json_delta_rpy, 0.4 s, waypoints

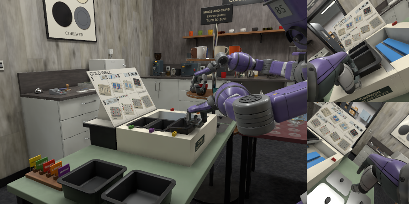R 569 -420 242, 17 -2 -98, 98 -8 17, 22, tips 15 21 124, 15 73 126, 7 44 74, -10 40 66. L 541 26 123, 22 -2 -98, -97 8 -22, 0, tips 17 -40 107, 19 -54 108, 7 -45 63, -10 -42 56. Base. Camera 420 963 426, 30 -93 -19, -95 -30 -2

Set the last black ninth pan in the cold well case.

{"right": {"position": {"x": -0.1, "y": -0.1, "z": 0.1}, "thumb": {"thumb_x": 0.2, "thumb_y": 0.0, "thumb_z": 0.3}, "index": {"index_x": 0.2, "index_y": 0.2, "index_z": 0.0}, "middle": {"middle_x": 0.0, "middle_y": 0.1, "middle_z": 0.2}, "ring": {"ring_x": 0.0, "ring_y": 0.4, "ring_z": 0.4}}, "left": {"position": {"x": 0.0, "y": 0.1, "z": -10.7}, "rotation": {"roll": 0.3, "pitch": 2.0, "yaw": 0.0}, "thumb": {"thumb_x": 4.1, "thumb_y": -22.9, "thumb_z": -17.6}, "index": {"index_x": 4.9, "index_y": 20.7, "index_z": -16.5}, "middle": {"middle_x": 0.0, "middle_y": 0.0, "middle_z": -0.1}, "ring": {"ring_x": 0.0, "ring_y": 0.0, "ring_z": -0.1}}}
